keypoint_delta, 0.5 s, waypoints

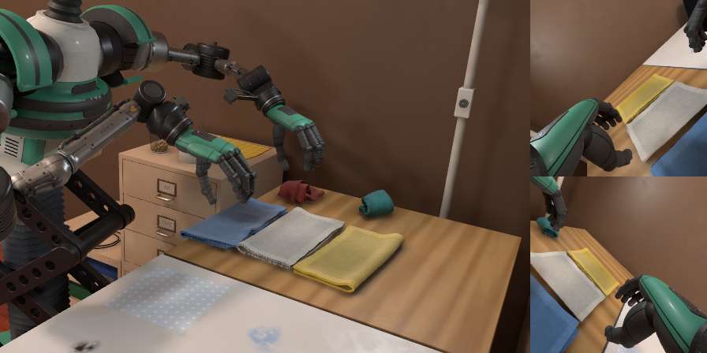R -43 367 940, 27 96 -7, 93 -28 -23, 50, tips 15 14 124, 21 79 125, 4 80 125, -13 80 121, -28 82 109. L 93 368 1153, 21 96 -18, -71 28 64, 50, tips 14 -15 124, 21 -79 125, 4 -79 125, -13 -80 122, -28 -82 110. Base. Camera 670, 2 33 94, 100 -7 0

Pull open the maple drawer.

R500500500497502501505500499t500500500i500500500m500500500r500500500l500500500 L500500500497502503503499497t500500500i500500500m500500500r500500500l500500500 B404506505
